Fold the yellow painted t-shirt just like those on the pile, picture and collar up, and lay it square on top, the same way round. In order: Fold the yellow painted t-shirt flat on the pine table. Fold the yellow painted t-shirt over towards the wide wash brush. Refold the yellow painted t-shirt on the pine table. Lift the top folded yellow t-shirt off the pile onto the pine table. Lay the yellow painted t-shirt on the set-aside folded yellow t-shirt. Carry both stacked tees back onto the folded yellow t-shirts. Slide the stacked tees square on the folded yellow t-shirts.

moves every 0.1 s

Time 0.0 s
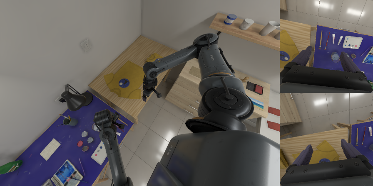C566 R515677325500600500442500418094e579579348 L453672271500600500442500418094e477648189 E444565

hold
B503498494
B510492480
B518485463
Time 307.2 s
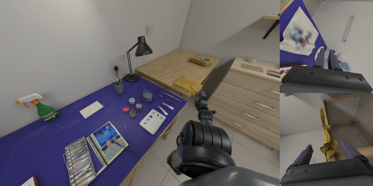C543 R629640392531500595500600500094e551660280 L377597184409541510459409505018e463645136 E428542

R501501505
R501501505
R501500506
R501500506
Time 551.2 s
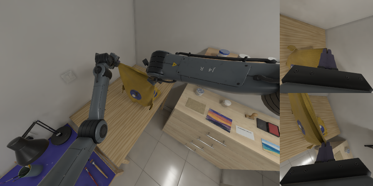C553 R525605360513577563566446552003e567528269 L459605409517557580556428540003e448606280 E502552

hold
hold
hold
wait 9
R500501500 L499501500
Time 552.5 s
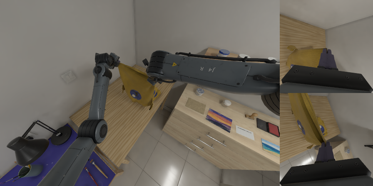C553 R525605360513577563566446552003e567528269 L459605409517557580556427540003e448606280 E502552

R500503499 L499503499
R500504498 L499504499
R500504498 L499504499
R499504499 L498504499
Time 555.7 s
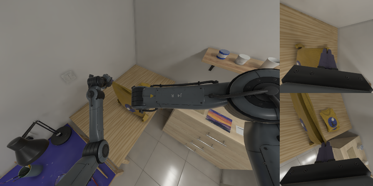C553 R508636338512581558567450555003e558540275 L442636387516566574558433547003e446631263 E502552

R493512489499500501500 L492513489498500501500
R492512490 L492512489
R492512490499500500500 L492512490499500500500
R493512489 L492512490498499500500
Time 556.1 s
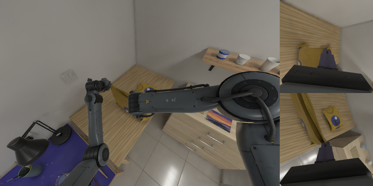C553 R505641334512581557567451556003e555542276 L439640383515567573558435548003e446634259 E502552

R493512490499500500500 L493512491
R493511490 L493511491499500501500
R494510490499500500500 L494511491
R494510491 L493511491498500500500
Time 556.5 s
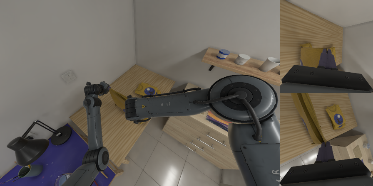C553 R502646329511582556568452556003e552545277 L436646378514569571558436550003e446637255 E502552

R494510492 L494509492
R494509493 L494508493499500500500
R496508493499500500500 L495509493
R498505495 L497505496
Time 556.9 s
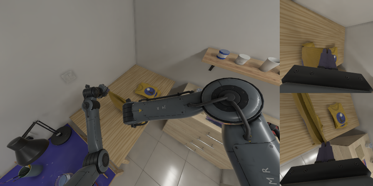C553 R499650326511583555568453557003e549548278 L433650375515570570558437551003e446639253 E502552

hold
R500499501
hold
hold
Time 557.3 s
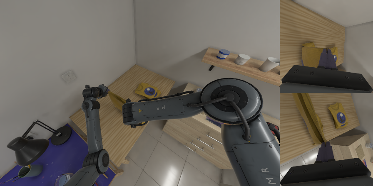C553 R499650326511583555568453557003e549548278 L433650375515570570558437551003e446639253 E502552

hold
hold
hold
hold
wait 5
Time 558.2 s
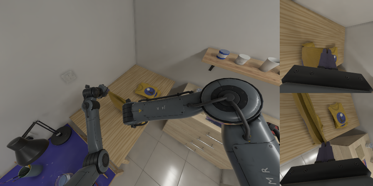C553 R499650326511583555568453557003e549548278 L433650375515570570558437551003e446639253 E502552

R500501499 L499501500499500501500
R498503497 L498504497
R496506495 L496506495
R495508492499500500500 L495508493
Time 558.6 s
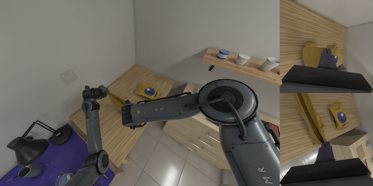C553 R498652324511583555568453557003e548549278 L432652373514571569559438552003e446640252 E502552

R495509492 L494509493499500500500
R494510491 L494510492
R493511491499500500500 L494511491499500500500
R493512490 L493512490e504503494
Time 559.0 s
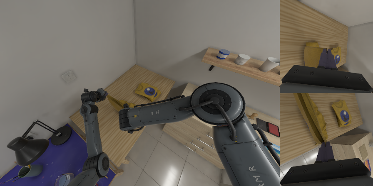C553 R495657321511584554568454557003e545552278 L429657369514572568559439553003e446642249 E502552

R493512490 L493511491499500500500e504503495
R493512490499500500500 L493512491498500501500e501504494
R493512490 L492513490
R493512489499500500500e494513501 L492513489499500500500
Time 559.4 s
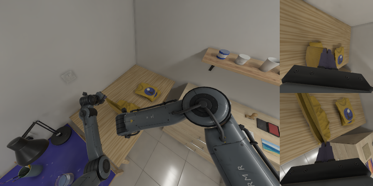C553 R492662316511584553568455558003e541556278 L426662365514573567559440554003e447643246 E502552

R493513489e497517502 L492512489499499500500
R492513489499500500500e496516501 L492512489498499501500
R492512489 L492513489498500501500
R493512489499500500500 L492513490498500500500
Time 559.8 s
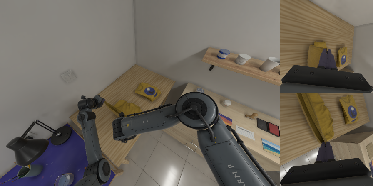C553 R488667311511585552568456559003e538562279 L422667360513575565559442556003e448645243 E502552

R493512489 L492512490
R493512490499500500500 L493512490498500500500
R492512490 L493512490
R493511491499500500500 L493511491499500501500
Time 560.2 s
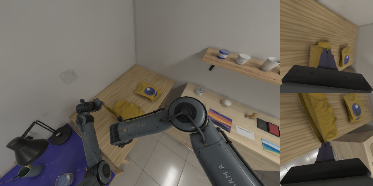C553 R485673307511586551568456559003e534566278 L419672356513577563559443557003e448646241 E502552

R494510491e497514500 L493511491498500501500e493502493
R494510491e500517500 L493510492e493502494
R494510492499500500500e499516500 L494509492499500500500
R495508492 L495508493499500500500
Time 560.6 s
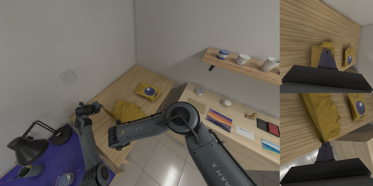C553 R482678303511586549568458560003e533574278 L416677352513578561560445558003e447648238 E502552

R496506494 L496507494
R498504497 L497504497
L499501499
hold
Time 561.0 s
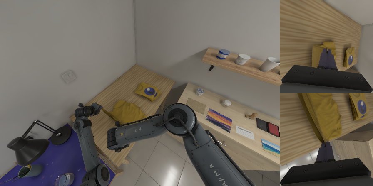C553 R481679302511586550568457560003e532575277 L415679351513578561560445558003e447648237 E502552

hold
hold
hold
R501500500 L501500501
R502500500500501500500 L503500502 B500500502
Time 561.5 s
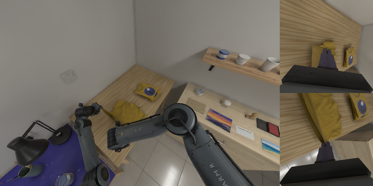C553 R481679302510586549568457560003e532575278 L416679351513578561560445558003e447648237 E502552

R504500501 L505500503499501500500 B500500505
R505500501500501500500 L507500504 B500500507
R506500501500502500500 L508500505500502500500 B500500508
R508500500500502500500 L510500505 B500500509
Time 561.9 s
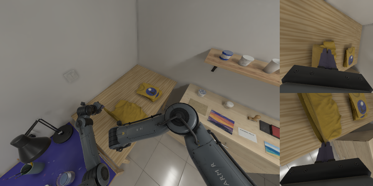C553 R484679302512586549570458558003e533575278 L419679353514579560561445557003e446648238 E502552

R509500500500502500500 L512500506500502500500 B500500510
R510500501500502500500 L514500506500503501500 B500500512
R510500501500503500500 L515500507500503501500 B500500514
R512500501500503500500 L516500508500503500500 B500500515
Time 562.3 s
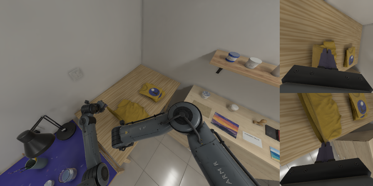C553 R488679302513586549572458555003e536575278 L426679355516579559564446555003e446648239 E502552

R513500501499503500500 L518500508500503500500 B500500516
R514500501499504500500 L520500509501503500500 B500500517
R514500500500504500500 L521500509501503500500 B500500518
R515500500500504500500 L522499509500504500500 B500500519
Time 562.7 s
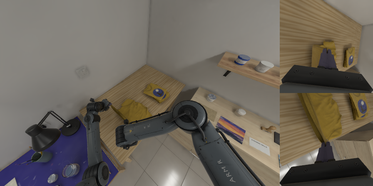C553 R494679303516586548575458551003e541575279 L435679359519578559566445551003e447647240 E502552

R516499500500504499500 L524499509500504500500e506496507 B500500521
R517499500500504499500 L525500509500504500500 B500500522
R517500499500504500500 L526500508500504500500 B500500522
R518500499500505500500 L526500508500505500500 B500500522
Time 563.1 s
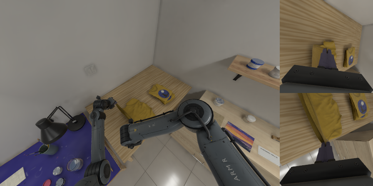C553 R502679302519586547578458546003e545574280 L446679363523579557570445546003e449645243 E502552

R518500500500505500500 L527500508500505500500 B500500523
R518500499500504500500 L527500508500504500500 B500500523
R518500498500504500500 L528500507500504500500 B500500523
R519500498500505500500 L529500507500505500500 B500500524
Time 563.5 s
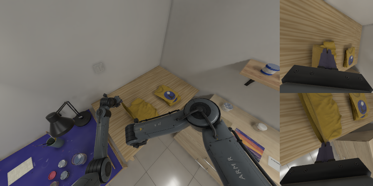C553 R510679302522586545581458540003e551574281 L459679366527579555573446541003e450644246 E502552

R519500498500505500500 L529500506500505500500e508494507 B500500524
R518500497499505500500 L528499506500504500500 B500500524
R518500496499505500500 L529499505500504500500 B500500524
R518500497500505499500 L528501504500505500500 B500500523
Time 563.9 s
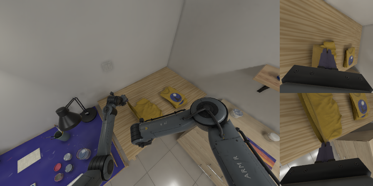C553 R517679300525587543584458535003e556574281 L470679368531579553575446537003e452641248 E502552

R517500496500504499500 L528500504500505500500 B500500523
R517500496500504500500e510496501 L527499504500504500500 B500500522
R517500496500504500500 L526500503500504500500 B500500522
R516500495500504500500 L526500502500504500500 B500500521
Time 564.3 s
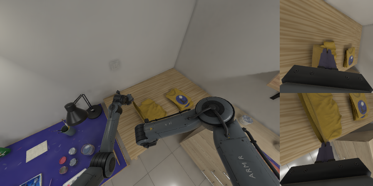C553 R526679298529586542586458529003e561573281 L484679369535579551578446531003e455638251 E502552

R515500495500504500500 L525500502500504500500 B500500520
R515500496500504500500 L524500502501504500500e509494505 B500500519
R514500496500504500500 L522500501501504500500 B500500518
R513500496500504500500 L521500500500503500500 B500500517
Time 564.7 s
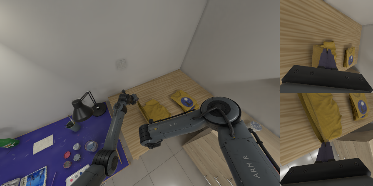C553 R531679297531586540588458524003e564573281 L493679369538578549579445526003e458636253 E502552

R512500496499503500500 L519500500500503500500 B500500516
R511500496499503500500 L518500501500503500500 B500500515
R510500496500503500500 L517499501500502500500 B500500514
R509500496 L514500500500502500500 B500500512
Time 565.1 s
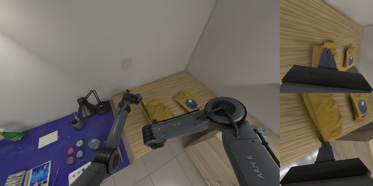C553 R537679295532587538589458519003e568572280 L502679369540578547580445523003e460634255 E502552

R507500497500502500500 L513500499500502500500 B500500511
R506500498 L511500500500502500500 B500500509
R505500498500501499500 L509499500 B500500507
R504500498500501499500 L507500500500501501500 B500500506
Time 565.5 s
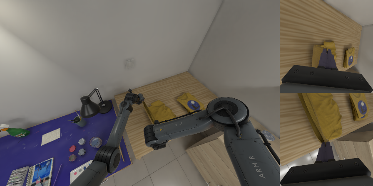C553 R539679294534586538589458518003e570572280 L507679369541579546581445521003e461632256 E502552

R503500498500501500500 L505501499 B500500505
R502500499 L503500500
hold
hold
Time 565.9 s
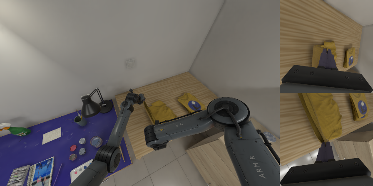C553 R540679293534586538589458517003e570572280 L508679369541579546581446520003e461632257 E502552

hold
L500500500
hold
hold
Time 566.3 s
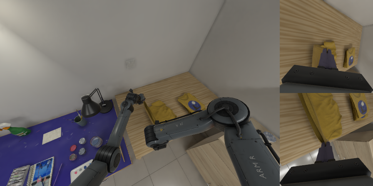C553 R540679293534586537589458517003e570572280 L508679369541579546582446520003e461632257 E502552

hold
hold
R496503498e494500502 L496504499
R493507496e486500502 L493507497500500501500
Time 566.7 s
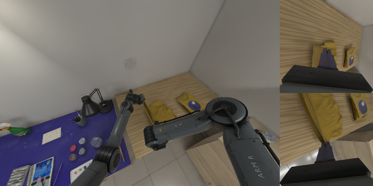C553 R539680293534586538589458517003e569573280 L507680368541579546582446520003e461632256 E502552

R491510495499500500500e480498502 L490509496499500502500e491505499
R491510495e477496502 L491510496e489504500
R490509496499500500500e476496502 L490510497499500501500
R490510495499500499500 L489511495499500501500e495504497
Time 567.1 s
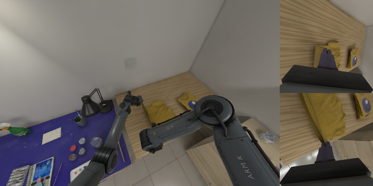C553 R535684291534587537589457517003e559570281 L503684367539580545583448521003e457634256 E502552

R489511494498501499500 L489511495499500502500e495502497
R488512494 L489512495499500502500
R488512494 L488513495499500502500
R488512493499500500500 L488512495499500502500
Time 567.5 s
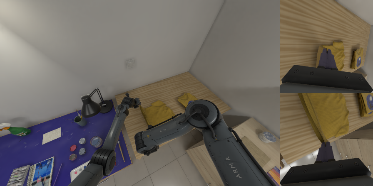C553 R529690288535587535589457517003e553576281 L498690364537582543584451522003e455636254 E502552

R488512493 L488513495499500502500
R488513494499500500500 L487514495499499502500
R487513494499500499500 L486514494499499502500
R487513493499500499500 L486513494499500502500
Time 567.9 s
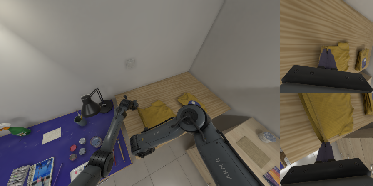C553 R525695286536587534589457517003e547582280 L493695362534584542585453523003e452638252 E502552

R486513493499500500500 L487513494498500502500
R487514494499500500500 L487514495498500502500
R487514494499501500500e491517495 L486514495
R486513494499501500500e490518494 L486513494499500502500
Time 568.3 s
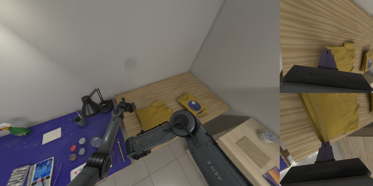C553 R518702283536588532589457517003e541589278 L486702359532586540587456524003e449640251 E502552

R486513493499500500500 L487513494498500502500
R487513494499500500500 L487513495498500502500
R487513494499500500500 L486513495498499502500
R487512494499500500500 L487512494498499502500
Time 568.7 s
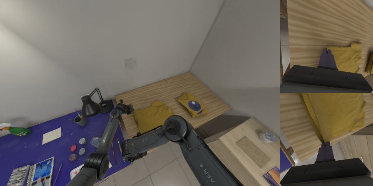C553 R512707281537588531588457518003e536595275 L481707357530588538588459525003e446641250 E502552

R488512494499500499500 L488512494499500502500
R488511495499500499500 L488512495499500502500
R488511494499500500500e494513493 L488511496498500502500
R488510495499500500500e498517492 L489510496
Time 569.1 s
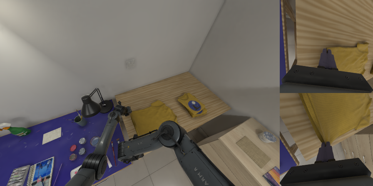C553 R506713278537588529588457518003e531600272 L475713355527590535589463526003e444642250 E502552

R490509496e496515492 L489509496499500501500e499501498
R490509495 L489509495499500501500
R490509495 L490509495499500501500
R490508495e495511493 L490509496499500502500
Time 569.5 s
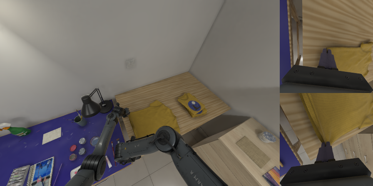C553 R502716277538588529588456519003e528606268 L471716353526590534589464527003e442643249 E502552

R491507496e498512493 L490508497498499502500
R492507496e497512492 L492507497
R492507497e496509493 L492506497
R492506496e497509493 L492506496499500501500
